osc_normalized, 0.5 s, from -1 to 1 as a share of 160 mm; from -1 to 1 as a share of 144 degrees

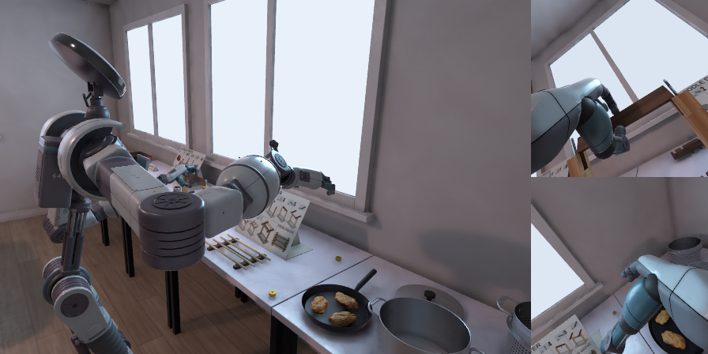R 616 -439 1238, 59 58 -56, 70 -71 0, 119, tips 22 -21 148, 30 137 149, 6 137 151. L 631 422 1073, 88 1 -47, -47 1 -88, 15, tips 25 -33 133, 27 -82 135, 9 -56 79. Base. Camera -235 -1228 1577, 62 74 -26, 77 -63 3

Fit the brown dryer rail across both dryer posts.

[0.000, 0.000, 0.000, 0.000, 0.000, 0.000, -0.99, 0.000, 0.000, 0.000, 0.000, 0.000, 0.000, 0.000, 0.000, 0.000, 0.004, 0.004, -0.020, -0.007, -0.060, -0.002, 1.00, 0.000, 0.000, 0.000, 0.000, 0.000, 0.000, 0.000, 0.000, 0.000, 0.000, 0.000, 0.000]
